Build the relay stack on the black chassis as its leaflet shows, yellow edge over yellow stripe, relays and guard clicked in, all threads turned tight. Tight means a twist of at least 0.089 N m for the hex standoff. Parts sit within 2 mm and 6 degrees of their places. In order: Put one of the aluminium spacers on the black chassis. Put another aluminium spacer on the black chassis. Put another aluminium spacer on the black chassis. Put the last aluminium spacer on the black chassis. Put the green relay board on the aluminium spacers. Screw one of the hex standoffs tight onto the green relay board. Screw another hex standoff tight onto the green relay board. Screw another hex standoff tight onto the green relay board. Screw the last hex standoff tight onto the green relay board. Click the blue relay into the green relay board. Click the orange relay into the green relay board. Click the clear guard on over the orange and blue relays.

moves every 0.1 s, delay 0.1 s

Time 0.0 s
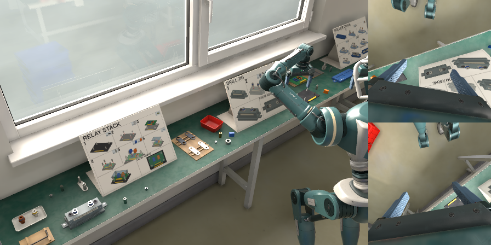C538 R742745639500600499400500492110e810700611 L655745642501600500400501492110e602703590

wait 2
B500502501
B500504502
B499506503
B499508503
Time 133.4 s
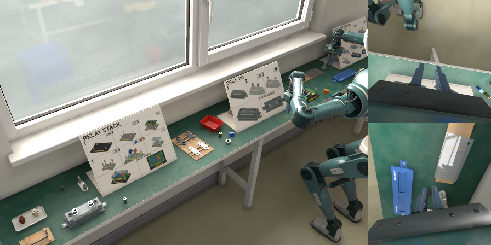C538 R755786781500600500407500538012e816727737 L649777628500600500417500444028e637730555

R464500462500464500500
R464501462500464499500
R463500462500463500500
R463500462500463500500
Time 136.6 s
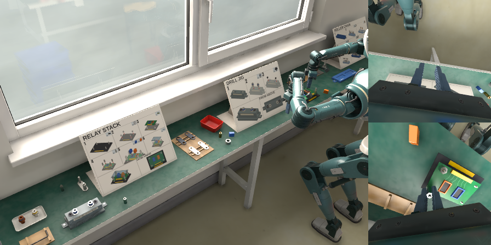C538 R707798728500600500481500402012e780730739 L648777628500600500417500444028e637731555

hold
hold
R500502500500522500500
R500502500500544500500
R500501500500554500500
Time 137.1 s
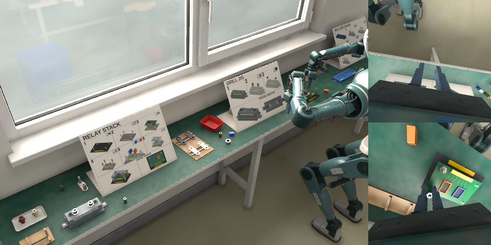C538 R707798728500600500461500408012e780730739 L649777628500600500417500444028e637731555

R500501500500555500500
R500501500499555500500e500498500
R500501501499554500500
R500502501500554500500
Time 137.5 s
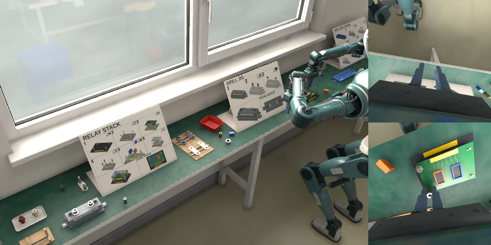C538 R707798728500600500407500463012e780730739 L648776628500600500417500444028e637730555

R500502501500555500500
R500502501499554500500e501498500
R500501501499555500500
R501502502500555500500
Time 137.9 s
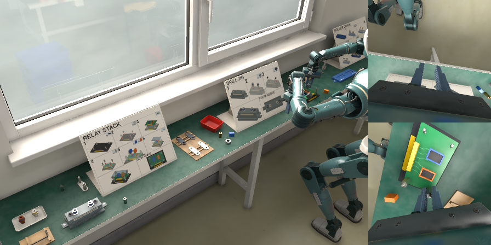C538 R707799728500600500409500541012e779729739 L648776628500600500417500444028e637730555

R501502502500554500500
R501502502500554500500e502497500
R501502502500555500500
R502502501499555500500
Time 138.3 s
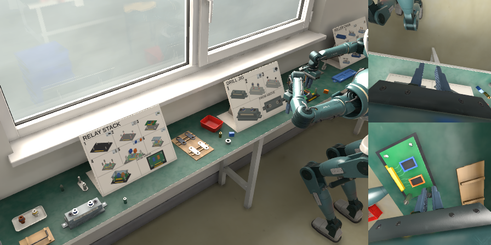C538 R706799728500600500466500594012e779728738 L648777628500600500417500444028e637730555

R502502501499554500500e502496500
R502502501500554500500
R502502501500554500500
R502502501499555500500
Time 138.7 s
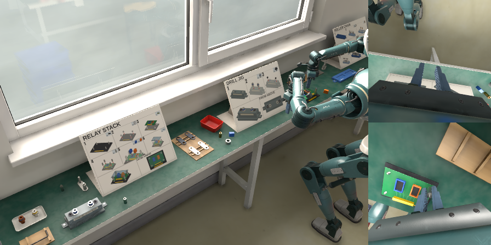C538 R706799729500600500544500590012e779727738 L648777628500600500417500444028e637730555

R503502500499555500500
R503502500499554500500
R502502500499554500500e499494499
R502502499499554500500
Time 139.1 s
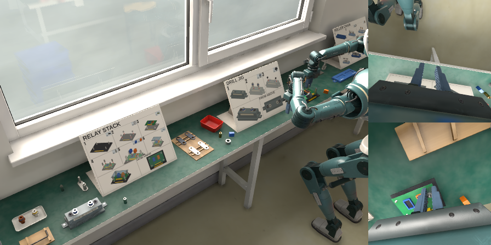C538 R707799729500600500595500531012e779725738 L648777628500600500417500444028e637730555

R502502499499554500500
R502501499498554500500
R502500499498555500500
R502499499499555500500
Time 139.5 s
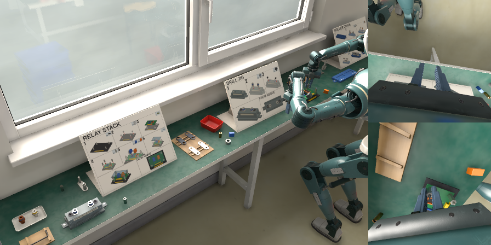C538 R707799729500600500588500453012e779724738 L648777628500600500417500444028e637730555

R501499499499550500500
R501498499499532500500
hold
hold
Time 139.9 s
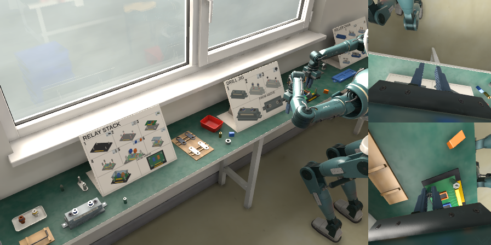C538 R707799729500600499547499412012e779723738 L648777628500600500417500444028e637730555

hold
R500499500500500500510
R500499500500500500509
hold
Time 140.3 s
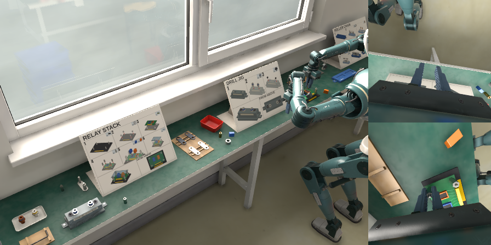C538 R708798729500600499547499412021e779723738 L649776628500600500417500444028e637730555

hold
R500500500500488500500
R500500500501467500500
R500500500501451500500e500501500
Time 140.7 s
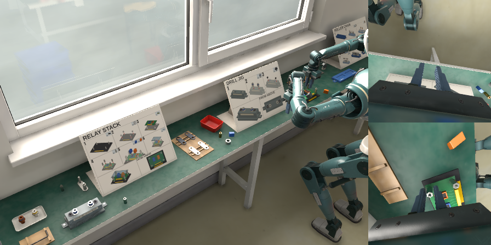C538 R707798729500600500565500424021e779724738 L649777628500600500417500444028e637730555

R500501500500446500500
R499500500500445500500
R500500500500445500500
R500500500501445500500
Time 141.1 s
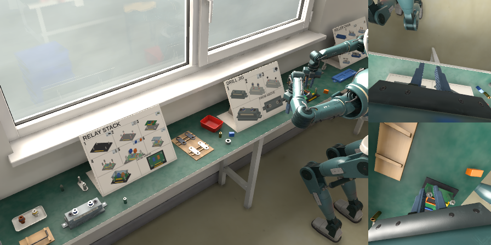C538 R707798729500600499600500494021e779725738 L648777628500600500417500444028e637730555

R499501500501445500500e499501500
R499500500500446500500
R500500500500446500500
R500500500500445500500
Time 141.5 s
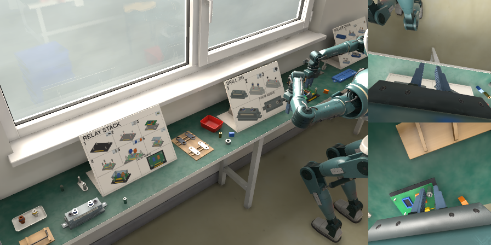C538 R707798729500600500573500568021e779726738 L648776628500600500417500444028e637730555

R500501500500445500500
R500500500500446500500
R500500500501446500500e501499500
R500500500501445501500
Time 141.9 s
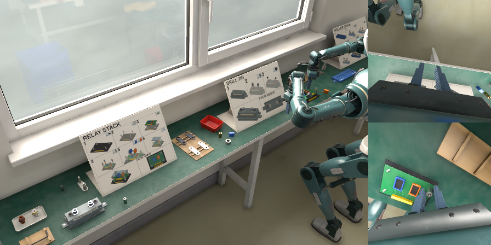C538 R707798729500600500502500600021e779728738 L649777628500600500417500444028e637730555

R500500500500445500500
R501501500500445500500
R500501499500445500500
R500500500500446500500
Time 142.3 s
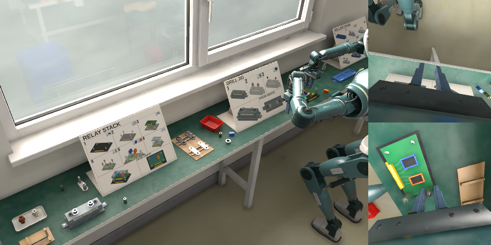C538 R707799728500600499429500570021e780729739 L648777628500600500417500444028e637730555

R500500500501446500500e500499500
R501500500501445500500
R500500500501445500500
R500500500500446500500
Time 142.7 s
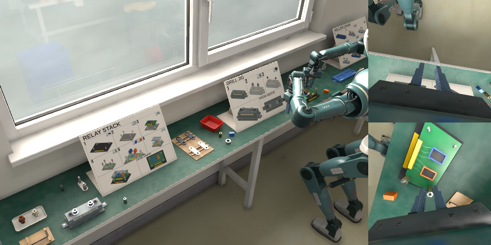C538 R707799728500600500400500497021e780729739 L649776628500600500417500444028e637730555

R500500500500446500500
R500500500500446500500
R500500500501445500500e500499500
R500500501501457500500
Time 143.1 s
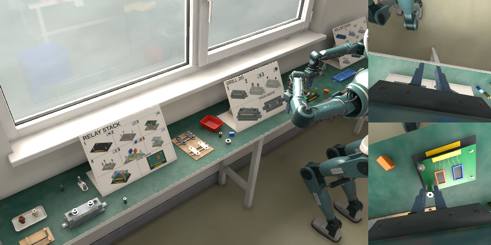C538 R707799728500600500432500426021e780731739 L648776628500600500417500444028e637730555

R500500500500479500500
hold
hold
R500500500500500500479
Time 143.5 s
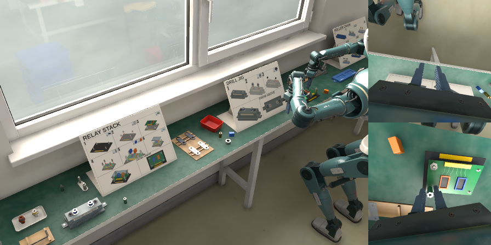C538 R707799728500600499447499415021e780730739 L649777628500600500417500444028e637730555

hold
hold
hold
R501500501500512500500
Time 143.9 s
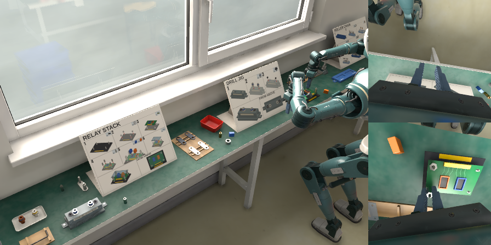C538 R707799728500600499448499415012e780730739 L648777628500600500417500444028e637730555

R501500501500534500500
R501500501500550499500
R501500501500555499500
R501500501499556500500e501497500
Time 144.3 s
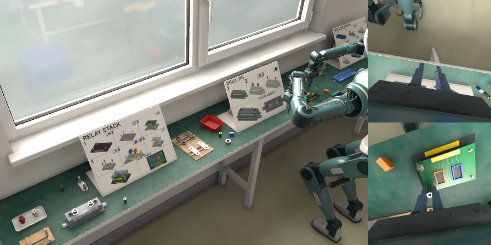C538 R707799728500600500408500461012e780730739 L648777628500600500417500444028e637730555

R501500501499556500500
R501500501499556500500
R501500501499556500500
R501500501500556500500e501497500
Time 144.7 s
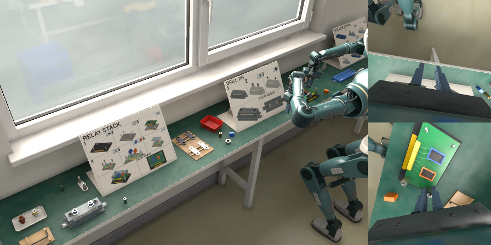C538 R707799728500600500408500540012e780730739 L648777628500600500417500444028e637730555

R501500501500556500500
R501500501499556500500
R502500501499556500500e502496500
R502500501500556500500
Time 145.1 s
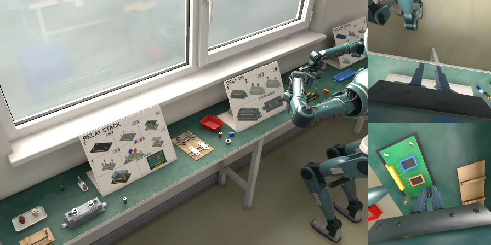C538 R707799728500600499466501594012e780728739 L648777628500600500417500444028e637730555

R502500501500556500500
R502500500500556500500
R501500500499556499500e499496499
R501500500499556499500
